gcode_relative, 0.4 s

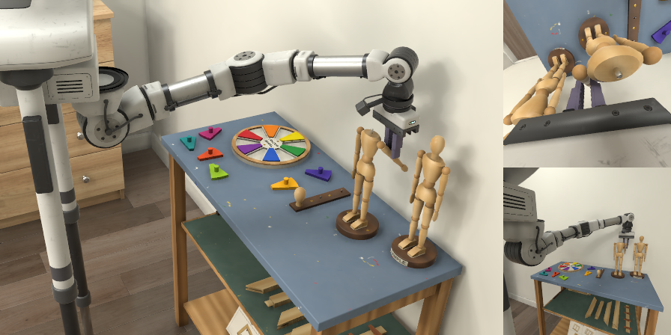R 905 -153 240, 9 2 -100, -27 96 0, 13. Base. Camera 280 -1339 993, 20 82 -53, 98 -21 4

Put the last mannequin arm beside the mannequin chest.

G91 G1 X-1.0 Y-0.3 Z-2.2 A-1.5 B4.1 C-0.1 S0.4
